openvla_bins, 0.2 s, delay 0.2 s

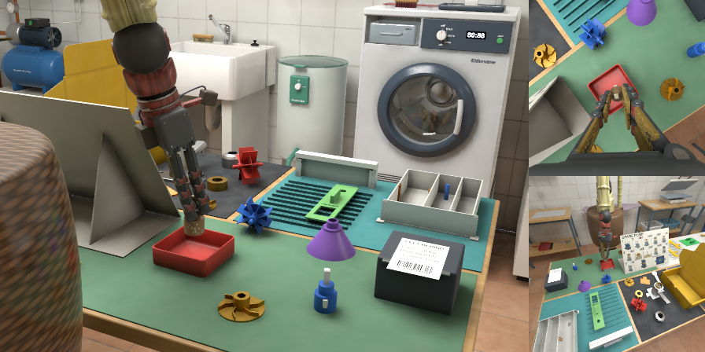R -124 46 972, 20 86 47, 53 31 -79, 22. Base. Camera 491, 2 -94 -34

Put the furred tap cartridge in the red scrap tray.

126 141 138 128 128 128 0 128 128 128
